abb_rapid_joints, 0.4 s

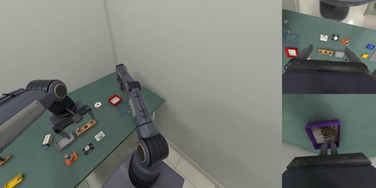R joints 28 66 -4 18 -20 71 23, 647 -587 37, 18 -22 -96, 78 63 0, 9. L joints -46 31 2 82 -15 82 52, 373 -62 242, 0 0 -100, 0 100 0, 110. Torso joints 441. Camera 24 -67 658, 44 -57 -70, -79 -61 0
T_ROB_R: MoveAbsJ [27.7,65.7,-4.0,18.1,-20.2,70.9,22.8], vmax, fine, tool0;
T_ROB_R: g_MoveTo 9.3;
T_ROB_L: MoveAbsJ [-46.1,30.9,2.4,82.2,-14.6,82.4,52.2], vmax, fine, tool0;
T_ROB_L: g_MoveTo 110.0;
Set_torso [440.7];

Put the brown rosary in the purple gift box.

T_ROB_R: MoveAbsJ [27.9,66.7,-4.0,17.4,-20.1,70.4,22.8], vmax, fine, tool0;
T_ROB_R: g_MoveTo 7.0;
